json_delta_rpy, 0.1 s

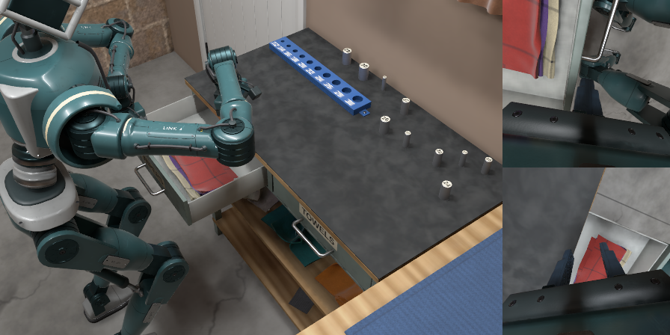R 437 -180 879, 9 -11 -99, -83 -56 -2, 44. L 197 53 768, 0 1 -100, -100 -1 0, 0. Base. Camera -108 -1212 1884, 34 62 -71, 84 -53 -6

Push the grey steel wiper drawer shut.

{"right": {"position": {"x": 5.1, "y": -0.8, "z": 0.8}, "rotation": {"roll": -0.9, "pitch": -0.7, "yaw": 2.9}}, "left": {"position": {"x": 0.2, "y": 0.2, "z": -8.1}}}
